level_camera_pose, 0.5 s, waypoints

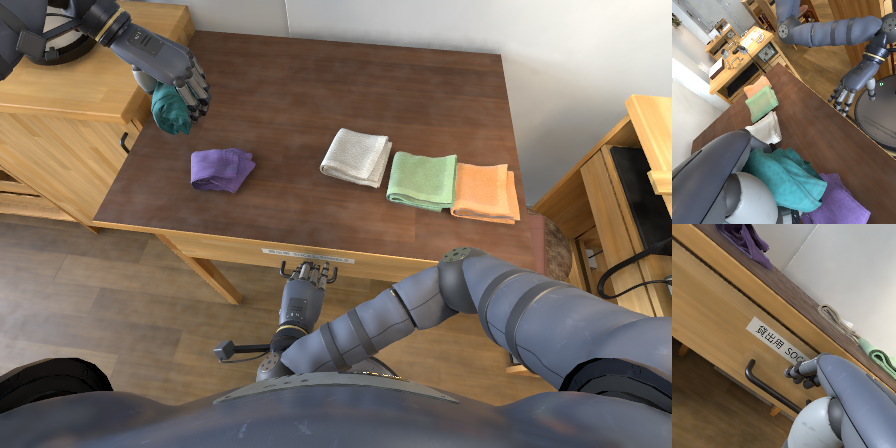R -75 687 194, 4 94 34, 12 -35 93, 96, tips 15 -12 123, 21 105 124, 4 106 125, -13 107 122, -34 116 94. L -263 414 438, 0 100 0, -98 0 21, 22, tips 15 -26 125, 21 -63 125, 4 -63 125, -13 -58 122, -28 -59 109. Base. Head 0 62. Camera 1397, 0 88 47, 100 0 0
R481672299504594534512465593096t500500500i500500500m500500500r500500500l500500500 L434603360500600500402500521022t500500500i500500500m500500500r500500500l500500500 B500500500 E500500

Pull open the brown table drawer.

R480675299504594533512466593096i500504498l499502498 L434603360500600500402500521020t499498499i500501500r500501500l500499500
